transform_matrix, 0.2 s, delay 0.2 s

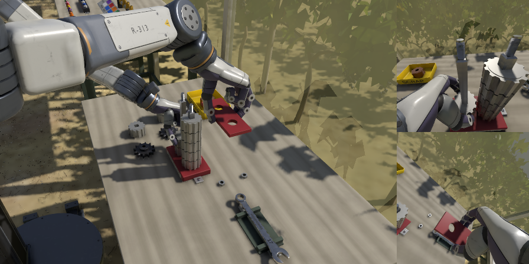R 551 -392 302, 0 -14 -99, 100 0 0, 45, tips 15 16 124, 23 76 126, 6 76 125, -10 43 56, -22 41 51. L 544 -164 77, 13 -52 -85, -97 -26 1, 50, tips 16 -11 124, 24 -75 125, 7 -76 125, -10 -43 56, -22 -42 51. Base. Camera 274 -877 677, 32 73 -61, 92 -40 1
right matrix: -0.003 1.000 -0.003 0.551 0.990 0.002 -0.139 -0.392 -0.139 -0.003 -0.990 0.302; gripper: 0.045; thumb: 0.015 0.016 0.124; index: 0.023 0.076 0.126; middle: 0.006 0.076 0.125; ring: -0.010 0.043 0.056; little: -0.022 0.041 0.051
left matrix: 0.226 -0.966 0.127 0.544 -0.815 -0.258 -0.519 -0.164 0.534 0.014 -0.845 0.077; gripper: 0.050; thumb: 0.016 -0.011 0.124; index: 0.024 -0.075 0.125; middle: 0.007 -0.076 0.125; ring: -0.010 -0.043 0.056; little: -0.022 -0.042 0.051
base: 0.000 0.000 0.000

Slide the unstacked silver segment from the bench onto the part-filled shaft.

right matrix: -0.003 1.000 -0.003 0.551 0.990 0.002 -0.139 -0.392 -0.139 -0.003 -0.990 0.303; gripper: 0.030; thumb: 0.016 0.037 0.120; index: 0.022 0.065 0.124; middle: 0.006 0.066 0.122; ring: -0.011 0.043 0.056; little: -0.021 0.041 0.052
left matrix: 0.230 -0.966 0.121 0.543 -0.816 -0.259 -0.517 -0.164 0.530 0.020 -0.848 0.077; gripper: 0.054; thumb: 0.016 -0.007 0.124; index: 0.025 -0.078 0.125; middle: 0.006 -0.079 0.125; little: -0.021 -0.041 0.051
